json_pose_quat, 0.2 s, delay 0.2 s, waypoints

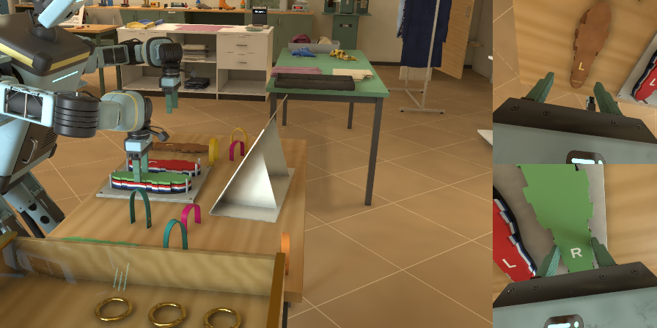R 416 -79 56, 0 0 -100, -1 -100 0, 59. L 404 348 159, -1 -1 -100, 1 -100 1, 76. Base. Camera 902 -1458 636, -11 93 -35, 99 12 2
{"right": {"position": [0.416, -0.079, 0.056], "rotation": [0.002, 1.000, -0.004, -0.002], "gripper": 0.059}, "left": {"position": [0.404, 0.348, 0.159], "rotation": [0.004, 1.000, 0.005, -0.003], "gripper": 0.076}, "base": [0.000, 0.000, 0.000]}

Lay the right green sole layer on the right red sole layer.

{"right": {"position": [0.416, -0.079, 0.049], "rotation": [0.002, 1.000, -0.005, -0.001], "gripper": 0.045}, "left": {"rotation": [0.006, 1.000, 0.005, -0.003]}, "base": [0.001, 0.000, 0.000]}
